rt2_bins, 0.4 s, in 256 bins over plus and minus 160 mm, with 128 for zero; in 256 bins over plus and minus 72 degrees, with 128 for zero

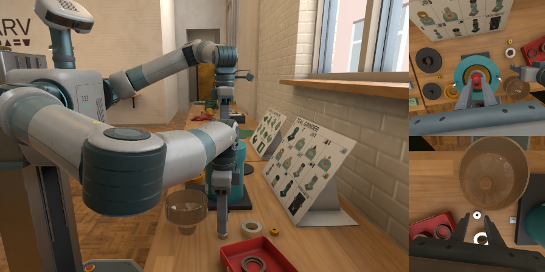R 551 -216 47, 0 0 -100, 15 99 0, 42. L 571 8 246, 0 0 -100, 1 -100 0, 24. Base. Camera 508 -823 449, -1 97 -24, 100 0 -2

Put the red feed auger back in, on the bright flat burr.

0 128 128 128 128 128 128 171 128 127 120 128 128 128 225 128 128 128
